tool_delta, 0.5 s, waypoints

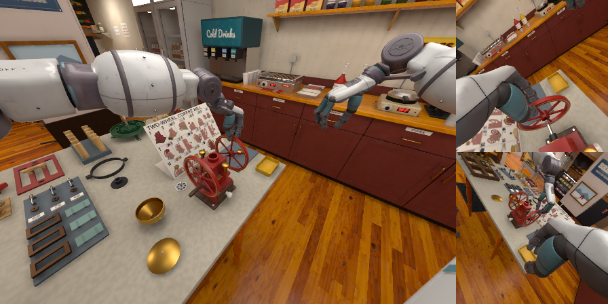R 393 265 527, 0 100 0, -99 0 14, 29, tips 21 33 154, 34 83 155, 9 82 154. L 20 340 564, 0 100 0, -64 0 -77, 6, tips 21 -41 153, 34 -68 154, 7 -67 154. Base. Head -22 37. Camera 601, 0 61 80, 100 0 0

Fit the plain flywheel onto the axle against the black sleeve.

R501500499500500500499t500499500i500500500 L500506494503500503494t501468487i498511495m500520488 B500500500
